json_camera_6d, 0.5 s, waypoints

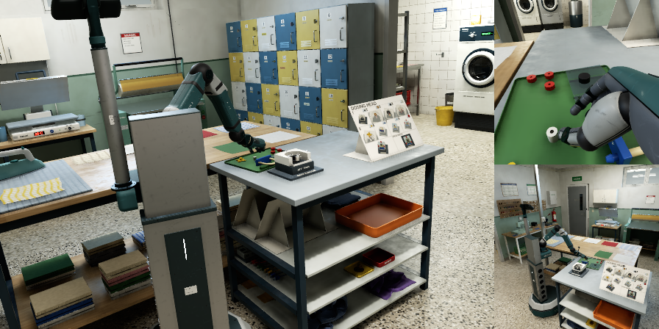R 48 -69 2133, -6 49 87, 98 -13 14, 12, tips 15 27 124, 15 66 126, 6 43 74. Base. Camera 624, -8 -95 -29
{"arm": {"position": [0.048, -0.069, 2.133], "rotation": [-0.181, -0.862, 0.474, 0.982, -0.130, 0.139], "gripper": 0.012, "thumb": [0.015, 0.027, 0.124], "index": [0.015, 0.066, 0.126], "middle": [0.006, 0.043, 0.074]}, "base": [0.000, 0.000, 0.000]}

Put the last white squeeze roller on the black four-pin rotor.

{"arm": {"position": [0.041, -0.050, 2.173], "rotation": [-0.204, -0.864, 0.461, 0.975, -0.138, 0.172], "gripper": 0.013, "thumb": [0.015, 0.027, 0.125], "index": [0.015, 0.067, 0.126], "middle": [0.006, 0.044, 0.074]}, "base": [0.000, 0.000, 0.000]}
